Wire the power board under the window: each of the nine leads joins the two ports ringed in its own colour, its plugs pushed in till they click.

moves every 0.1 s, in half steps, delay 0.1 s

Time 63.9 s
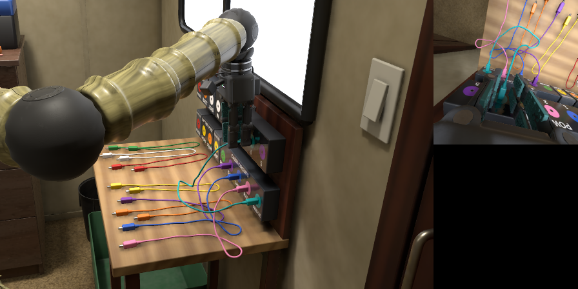C525 R515606478506600502468500595026e455564373

R490496496
R482490493500498500500
R464482495500490500500
R446478492500478500500
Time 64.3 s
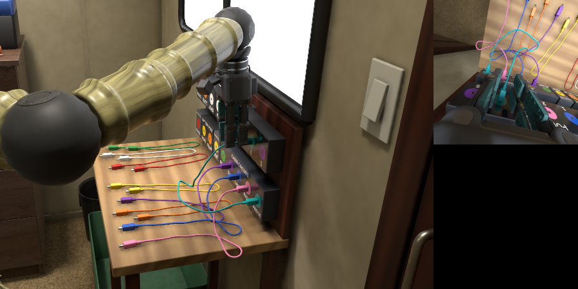C525 R511605477506600502465500594026e453566371

R438480496500458498500
R438486502498436500500
R440492512498416500500
R441498518498400500500
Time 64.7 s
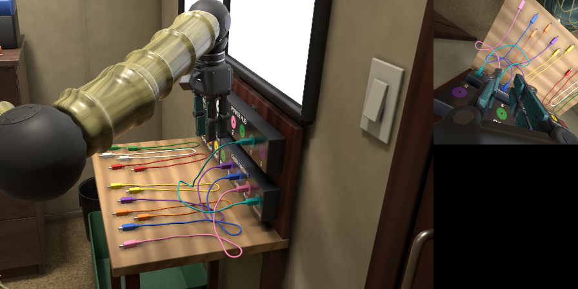C525 R500602477506600504435501576026e450568367

R441500520498394500500
R441500520498394500500
R441500520498394502500
R441502518498394502500
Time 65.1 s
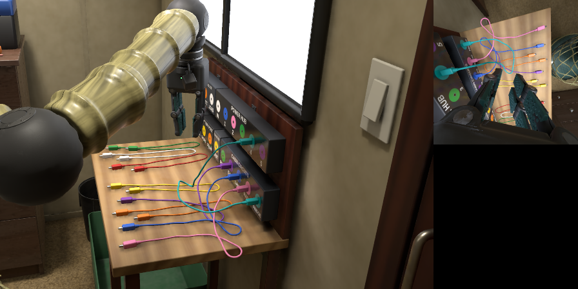C525 R486602481502600506400503499026e450569366

R441514520498392500500
R441530520498394500500
R443554518498392500500
R443572518498394500500e506514504
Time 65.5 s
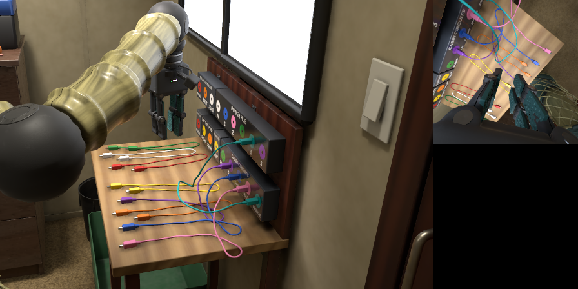C525 R474609485499600504431502428026e450568367

R443588518498394500500
R445598518498396500500
R451600519500408502500
R460598515500424502500
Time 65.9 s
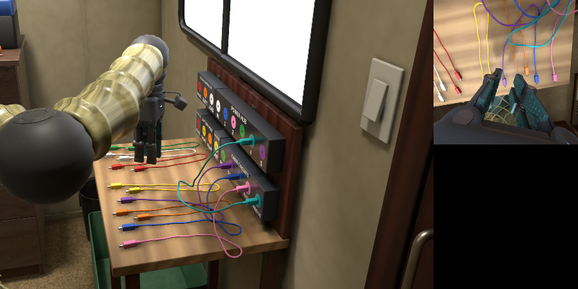C525 R462629489497600501499501400026e453570370

R474588509500448500500
R484574506500468500500
R494550504500484500500
R498530500
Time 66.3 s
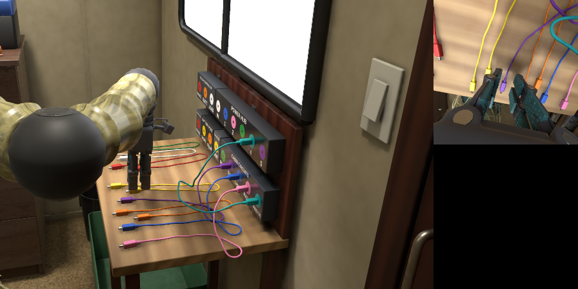C525 R458645491497600499527500404026e455571373

R500512500
hold
hold
R498504500500502500495
R496512498500504502500
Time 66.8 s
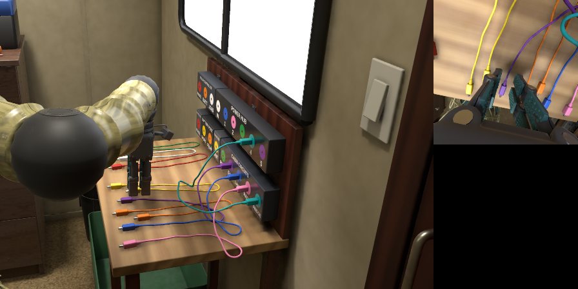C525 R459647491497600499527500404026e455571373

R496522496
R496528496500502502500
R498524498
R500516500
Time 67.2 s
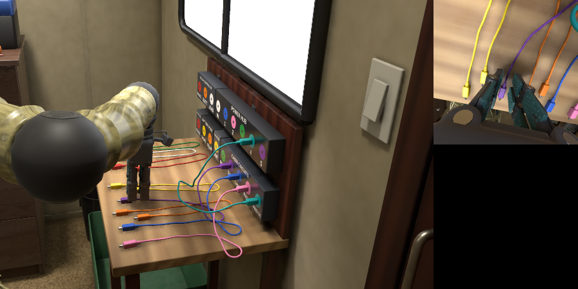C525 R458652490495600499525501403021e456572373

hold
hold
R498500502500500500479
hold
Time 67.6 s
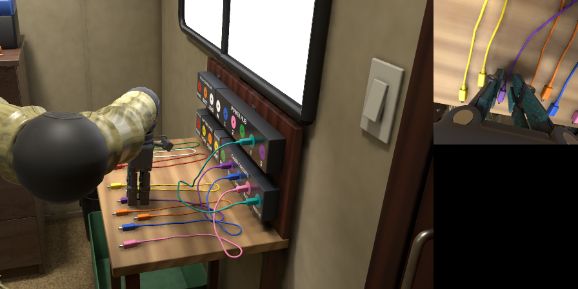C525 R458653490495600499525501403021e456572373

hold
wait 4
R500500500
R500500498
hold
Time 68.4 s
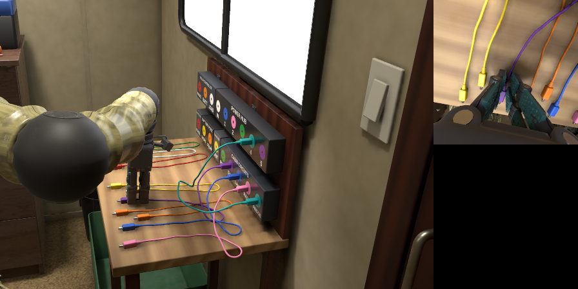C525 R458653490495600499525501403012e456572373

hold
hold
R498490500
R498474500
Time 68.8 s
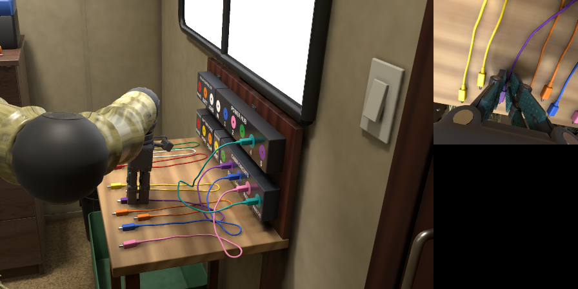C525 R458653490495600499525501403012e455572373

R498450502
R500428502498502500500
R502410500498506500500e494494492
R508400496498516500500
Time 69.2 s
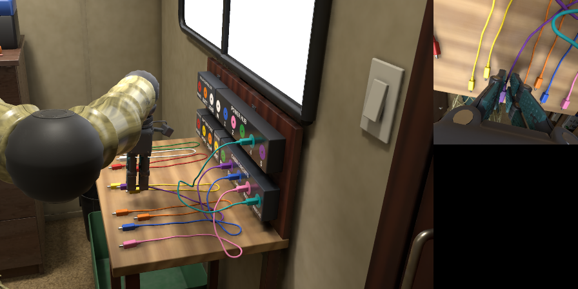C525 R458639490495600499523500403012e454571371

R520394489500536500500
R533394483500558500500
R547396475500582500500
R559400468498600502500
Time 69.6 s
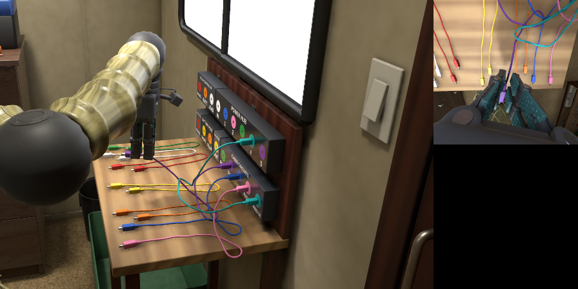C525 R465616486496600502483501401012e451570367

R565416464498610502500
R565438464500612500500
R563462466500614498500
R563482464500614498500
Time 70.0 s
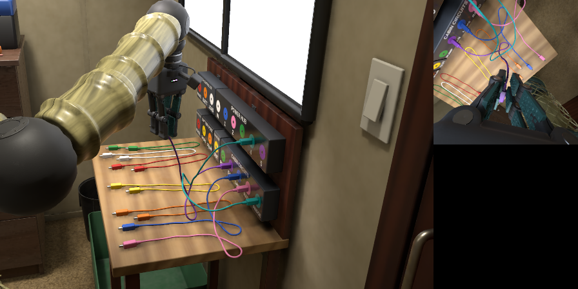C525 R478602478497600506416501445012e447572363

R565494464500612500500
R565498464500610500500
R565500462500612498500
R563500462500612498500
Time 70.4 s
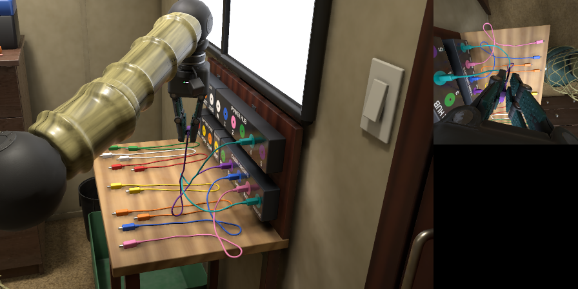C525 R492602470502600507403500525012e445575360

R563498464500610498500
R561498466500606498500
R553502472500592498500
R543506477498572498500
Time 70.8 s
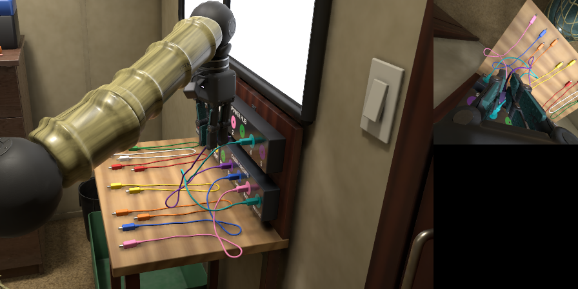C525 R504602463506600505441500581012e445576360

R532514489498546498500
R528522499500526498500
R526522507500510498500
R522516509
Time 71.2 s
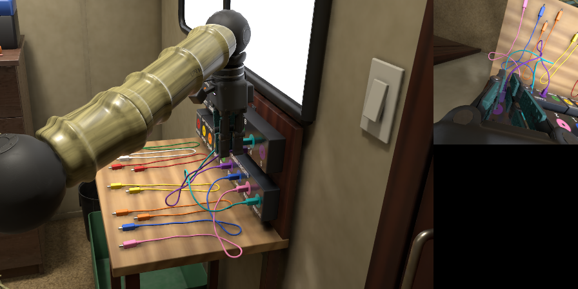C525 R512606461507600502469500595012e446575361

R516508506
R510504504
hold
R500498502
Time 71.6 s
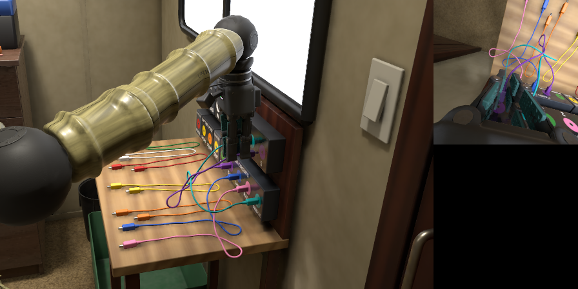C525 R515608462508600502469501595012e447573362

hold
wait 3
R502498500
R506498502
R508500504
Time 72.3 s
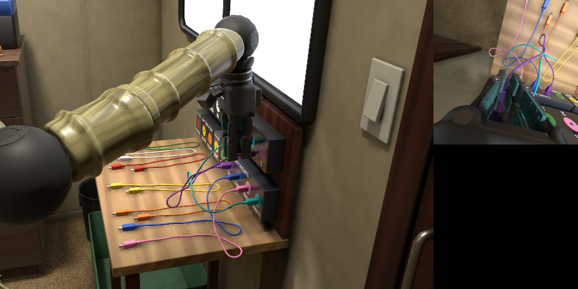C525 R516607462508600502469500595012e447573363

R508500504
R508498504
R508498504
R508498504
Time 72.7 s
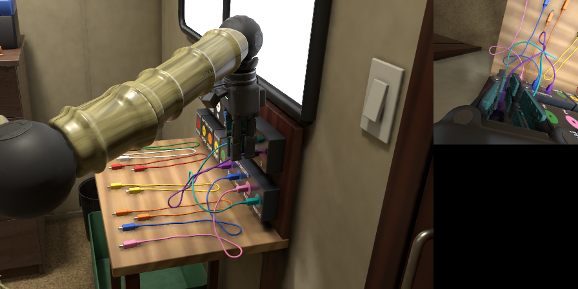C525 R518608463507600502468501595012e448572364

R510498504
R512498504
R512498504
R514498504e506502506
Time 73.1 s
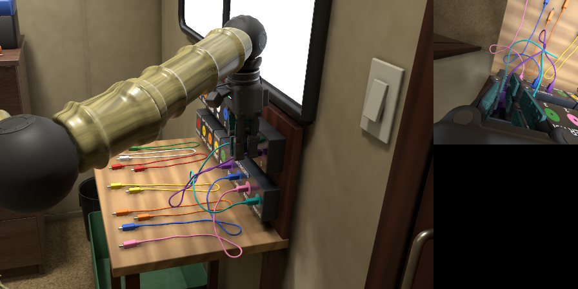C525 R519607463507600502468500595012e449571365

R514498504
R518498505
R522500507
R502502502500500500500
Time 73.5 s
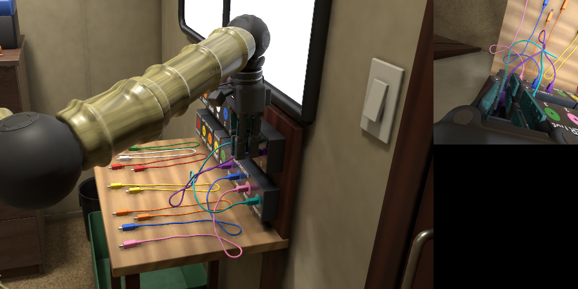C525 R519607464505600501468500595012e450570366

R500502500502500496500
hold
hold
R502500502
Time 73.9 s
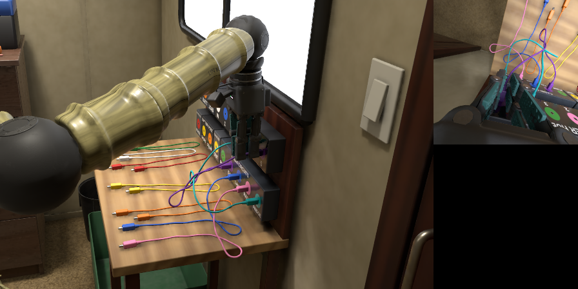C525 R519607464507600502468500595012e449571365

hold
R500500500
hold
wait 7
R500500500500500500514
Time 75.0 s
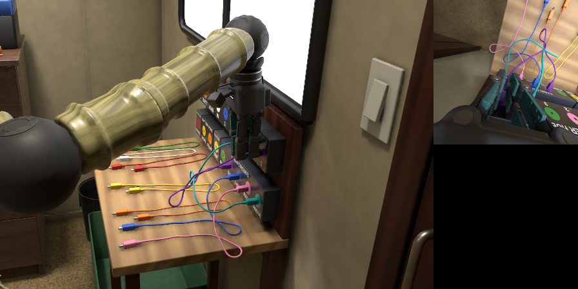C525 R519607463507600502468500595012e449571365

hold
hold
hold
R492494500
